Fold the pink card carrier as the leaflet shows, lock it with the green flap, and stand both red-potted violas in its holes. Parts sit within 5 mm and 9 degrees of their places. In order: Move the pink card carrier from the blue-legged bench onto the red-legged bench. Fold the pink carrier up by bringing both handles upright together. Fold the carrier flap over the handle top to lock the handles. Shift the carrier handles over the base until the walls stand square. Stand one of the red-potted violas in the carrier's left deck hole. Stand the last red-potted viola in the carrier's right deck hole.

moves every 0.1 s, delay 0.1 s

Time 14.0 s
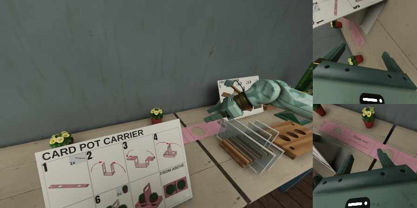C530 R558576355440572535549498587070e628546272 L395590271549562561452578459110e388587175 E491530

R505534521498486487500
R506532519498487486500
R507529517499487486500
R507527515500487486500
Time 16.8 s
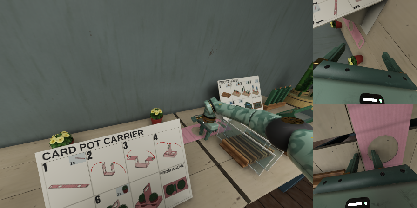C530 R572628372500600500465500594037e590554304 L395591271550562561452578459110e388587176 E491530

R500503499500500500477
hold
hold
hold
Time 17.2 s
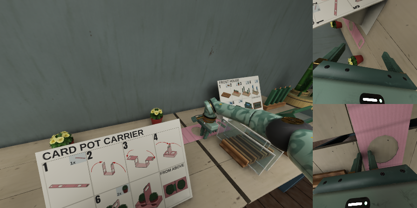C530 R572628372500600500465500594018e590554305 L395591271550562561452578459110e388587176 E491530

R499501499
R497498499500500500495
R494492497500500499500
R492484497501499498500
R490478496501499497500
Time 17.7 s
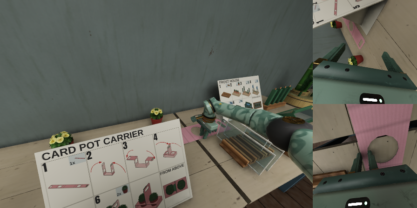C530 R570626371501600500465500594018e591553304 L395590271550562561452578459110e388587175 E491530

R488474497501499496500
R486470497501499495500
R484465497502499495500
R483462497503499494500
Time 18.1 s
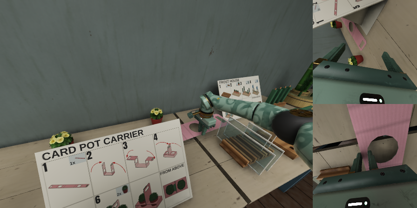C530 R566616370506600502464500593018e592547304 L395590271550562561452578459110e388587175 E491530

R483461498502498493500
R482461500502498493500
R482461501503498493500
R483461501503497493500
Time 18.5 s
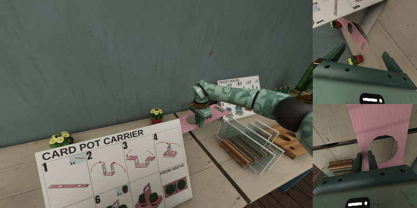C530 R558600370515599506461500592013e588537305 L395590271550562561452578459110e388587175 E491530

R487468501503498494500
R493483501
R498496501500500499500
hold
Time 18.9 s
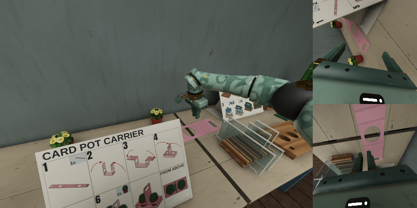C530 R553588371523597511459499591013e583529306 L395591271550562561452578459110e388587176 E491530

hold
R501505499499500504524
R502513500497500508500
R505522500495500512500
